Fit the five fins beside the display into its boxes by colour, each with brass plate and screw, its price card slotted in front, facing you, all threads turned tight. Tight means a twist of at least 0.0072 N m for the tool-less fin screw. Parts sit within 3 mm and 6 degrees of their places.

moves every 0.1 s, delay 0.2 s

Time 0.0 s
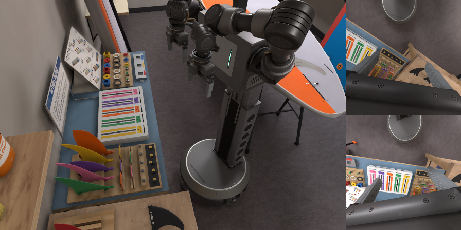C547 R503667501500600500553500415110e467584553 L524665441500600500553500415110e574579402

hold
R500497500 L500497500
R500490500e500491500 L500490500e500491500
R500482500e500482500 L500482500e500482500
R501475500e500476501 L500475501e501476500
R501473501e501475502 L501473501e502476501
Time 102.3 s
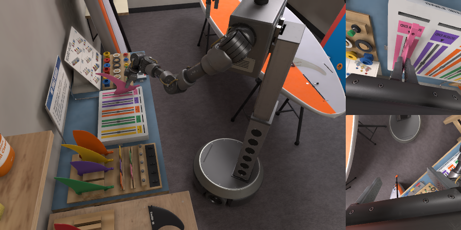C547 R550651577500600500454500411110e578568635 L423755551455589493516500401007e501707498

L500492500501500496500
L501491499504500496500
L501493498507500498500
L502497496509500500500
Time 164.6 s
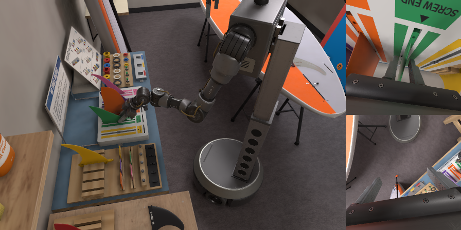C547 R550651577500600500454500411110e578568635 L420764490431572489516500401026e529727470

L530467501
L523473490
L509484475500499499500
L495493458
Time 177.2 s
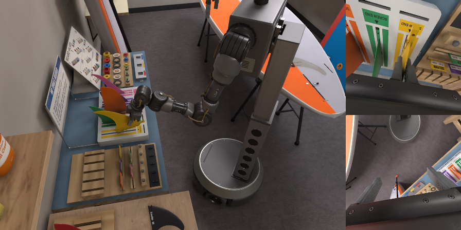C547 R550651577500600500454500411110e578568635 L437752472457590497516504401008e534729467

L501500495508500502500
L501501498505500501500
hold
hold
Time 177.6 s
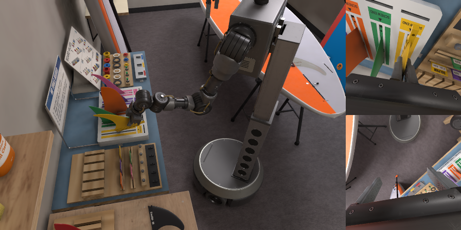C547 R550651577500600500454500411110e578568635 L437752470455589510515518403008e533728485

L501499499
hold
hold
hold
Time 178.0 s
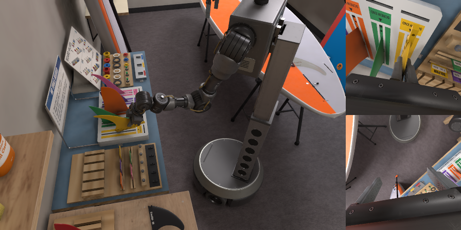C547 R550651577500600500454500411110e578568635 L437752470455589511515520403008e533727487

L500501500
L501503499
L501504499
hold
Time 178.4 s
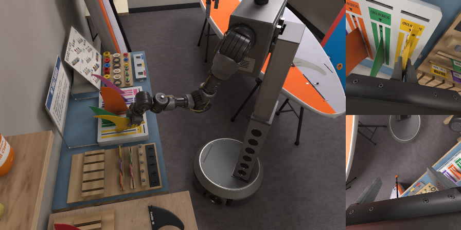C547 R550651577500600500454500411110e578568635 L437752470455589511516520403008e533727487

L500501499
hold
L500500498
L501499498
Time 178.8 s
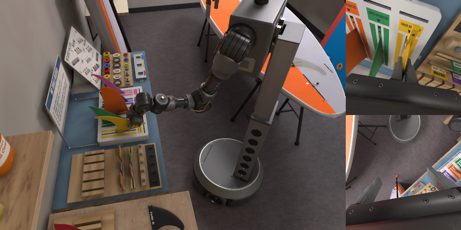C547 R550651577500600500454500411110e578568635 L438753470455589511516520403008e533727487

L500500499498500499500
L500500501495500499500
L499501504492500499500
L499501506490500499500
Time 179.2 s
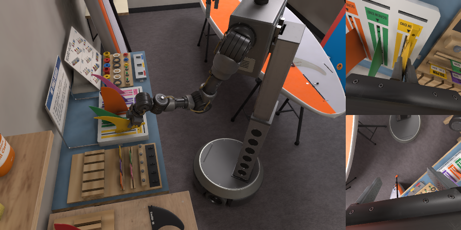C547 R550651577500600500454500411110e578568635 L437753469456589509516518403008e533727486

L499501507489500498500
L500502506490500498500
L500502504
hold
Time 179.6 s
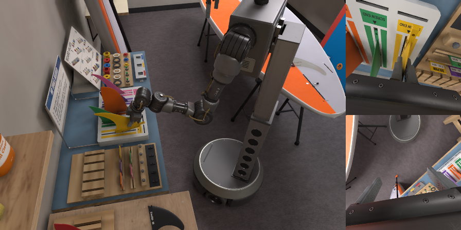C547 R550651577500600500454500411110e578568635 L437754472458590496516503401008e535729468

L501501501500500499500
L501501501
hold
hold
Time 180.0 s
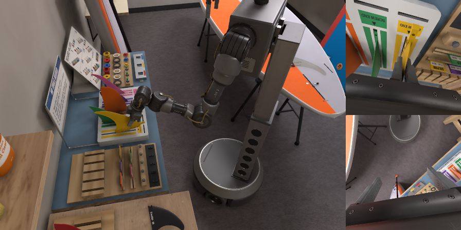C547 R550651577500600500454500411110e578568635 L437754472458590492516499401008e533728461

L500496500501500499500
L500491500502500498500
L499490498507500500500
L500494496511500502500
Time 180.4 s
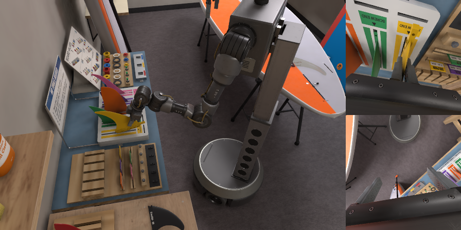C547 R550651577500600500454500411110e578568635 L437754472459591493516500401008e533728462

L502498495512500503500
L502499495511500503500
L501500496507500502500
L500500498
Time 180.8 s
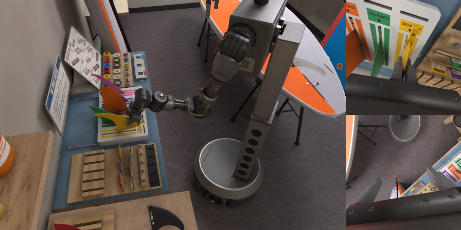C547 R550651577500600500454500411110e578568635 L437752471457590507516515402008e533728479

hold
hold
hold
hold
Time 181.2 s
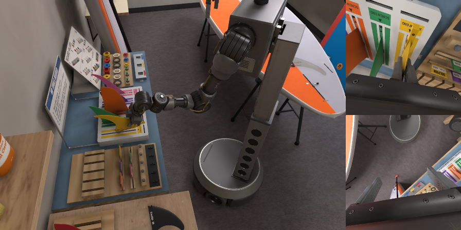C547 R550651577500600500454500411110e578568635 L438752470456589511516519403008e532727486

hold
hold
hold
hold
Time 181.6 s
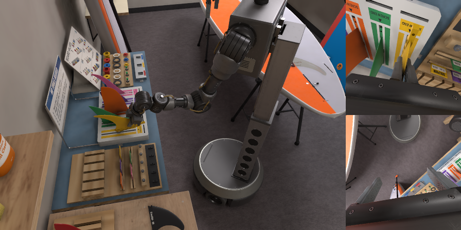C547 R550651577500600500454500411110e578568635 L438752470456589511516519403008e532727486

L500502500500500499500
L500504501
L500504501
L500503500
hold
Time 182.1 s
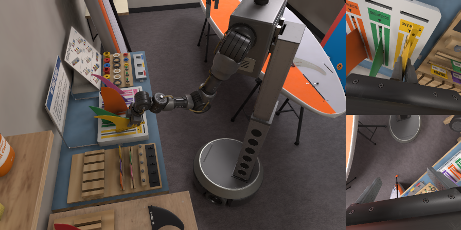C547 R550651577500600500454500411110e578568635 L437753470457590511516519403008e532727486

L501500499
L501499498
hold
L500500499498499500500
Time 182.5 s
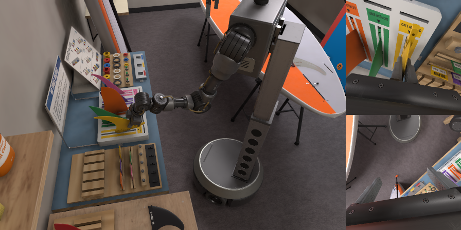C547 R550651577500600500454500411110e578568635 L438754470457590511516519403008e532727486

L499501501496499499500
L499501504492500499500
L499501506490500498500
L499502507489501498500
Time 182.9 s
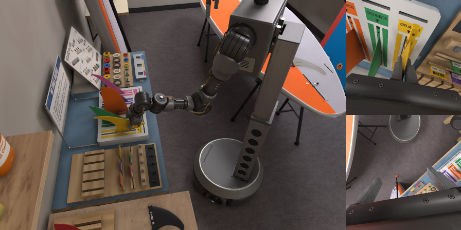C547 R550651577500600500454500411110e578568635 L437754470457590508517516403008e533728482

L500503506491501498500
L500503504495500498500
hold
L500501502500500499500
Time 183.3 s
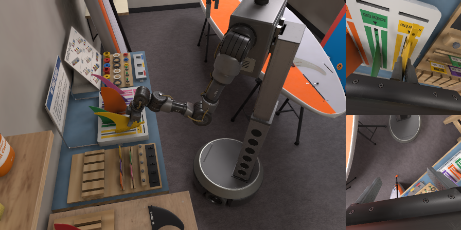C547 R550651577500600500454500411110e578568635 L437754472459591495516502401008e533728464

L500501501
hold
L499500500
L500501501500500500500
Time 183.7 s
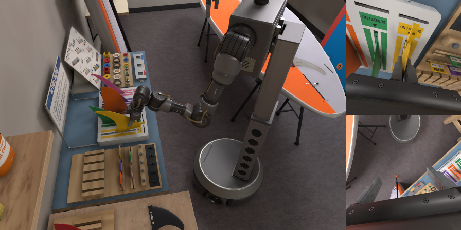C547 R550651577500600500454500411110e578568635 L437755473460592493517500401008e532728463

L500503501500500499500
L500504500
L500504500501500499500
L500504500501500498500
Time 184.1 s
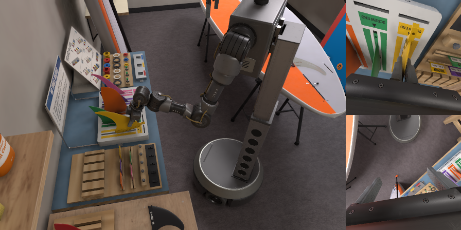C547 R550651577500600500454500411110e578568635 L437756473461592493517499401008e532728463

L500504500
L500504500
L501503501500500499500
hold
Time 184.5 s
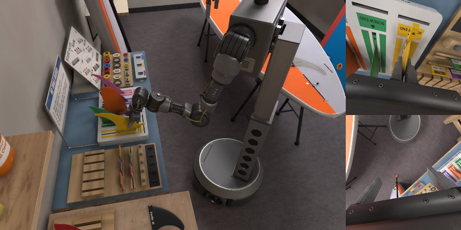C547 R550651577500600500454500411110e578568635 L437758473463593494517500401008e531728464

L500500500
hold
hold
L499498500501500499500
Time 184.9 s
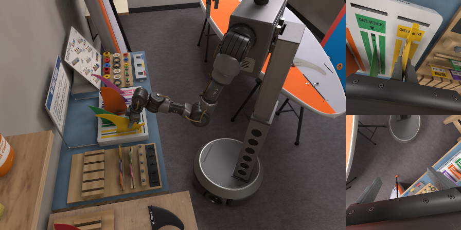C547 R550651577500600500454500411110e578568635 L437759473464593494517500401008e531728464

L498498500501500498500
L494498500
L489499499500500501500
L485501498499500504500
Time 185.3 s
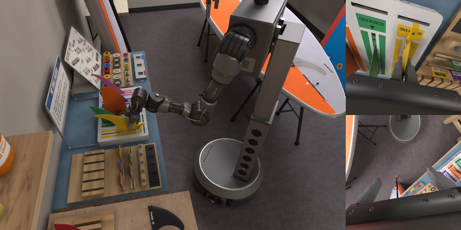C547 R550651577500600500454500411110e578568635 L437759472466594494517500401008e530728466

L483503498499500507500
L482504497499500509500
L482504497499501510500
L483505498498500510500
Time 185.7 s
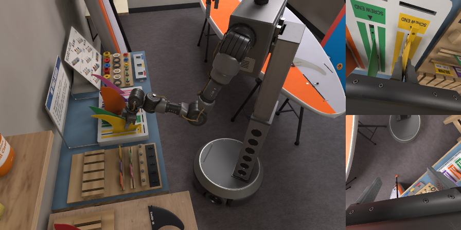C547 R550651577500600500454500411110e578568635 L430760471460592493517500401008e527726464

L486505498498500510500
L491506499499500509500
L495506500499500508500
L498504501499500506500
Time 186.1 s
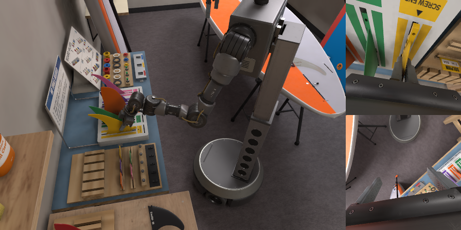C547 R550651577500600500454500411110e578568635 L424761470450586491517499401008e528726460

L500503501499500504500
hold
hold
hold
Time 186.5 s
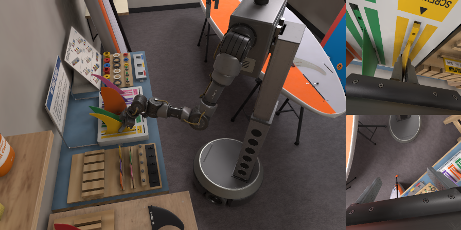C547 R550651577500600500454500411110e578568635 L423763470442581490517500401008e530727457

L499501500500501501500
L498501500500501502500
L498501500500501502500
L499501500500500502500
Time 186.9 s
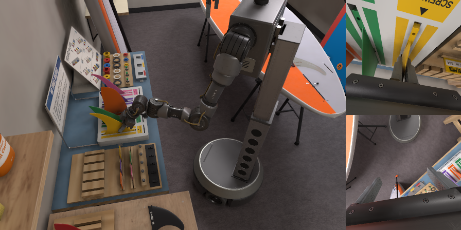C547 R550651577500600500454500411110e578568635 L423763470441580490516500401008e530727457

L499501500500500502500
L500501500
hold
L500500501500500500500
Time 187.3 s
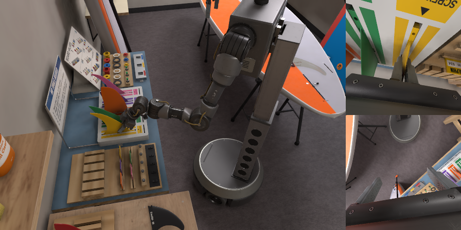C547 R550651577500600500454500411110e578568635 L422764470438578490516500401008e531727456

hold
hold
L500501500500500500518
hold
